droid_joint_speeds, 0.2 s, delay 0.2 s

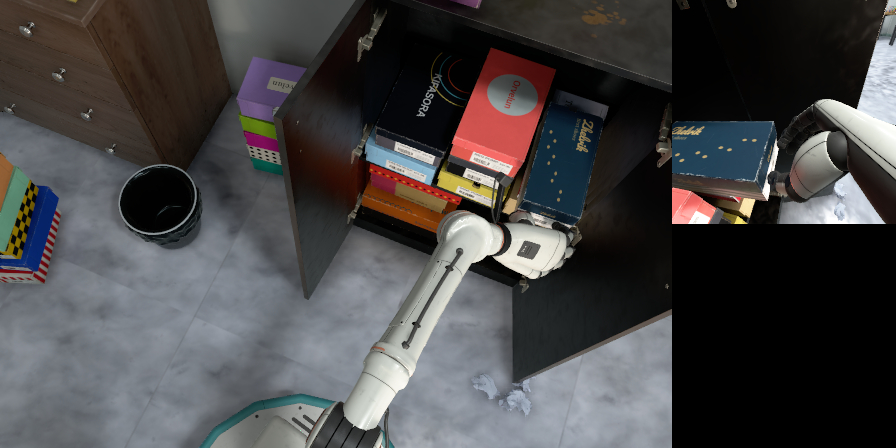R joints -3 17 80 -64 59 107, 815 -84 725, 66 7 -75, 11 -99 0, 44, tips 22 34 176, 30 99 178, 6 100 178, -18 101 173, -39 104 155. Torso joints 6. Base. Camera 168 2 1871, 32 22 -92, 58 -82 0

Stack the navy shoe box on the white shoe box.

[0.00, 0.20, -0.28, 0.02, 0.06, -0.08, 0.66, 0.000, 0.000, 0.000, 0.000, 0.000, 0.000, 0.000, 0.000, 0.000, 0.000, 0.000, 0.000, 0.000, 0.000, 0.000, 0.000, 0.000, 0.000, 0.00]
